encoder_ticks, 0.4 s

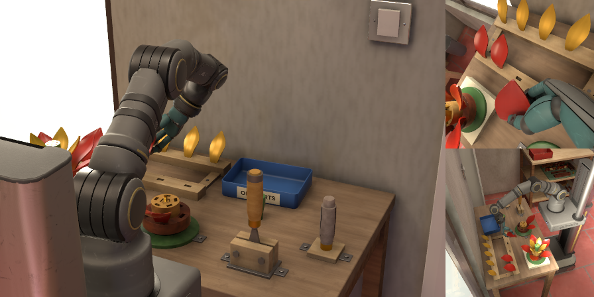R joints -9 51 2 64 32 81 13, 484 209 926, -80 45 -40, 54 22 -82, 3, tips 14 33 104, 18 48 104, 4 48 102. Torso joints 528. Base. Camera -697 -588 1592, 80 41 -43, 45 -89 -1
1947,2634,2069,2774,2407,2973,2191,3,14,33,104,18,48,104,4,48,102,528,0,0,2048

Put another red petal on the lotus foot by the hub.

1944,2551,2057,2922,2268,3037,1874,0,15,41,101,18,44,102,4,45,101,527,0,0,2048
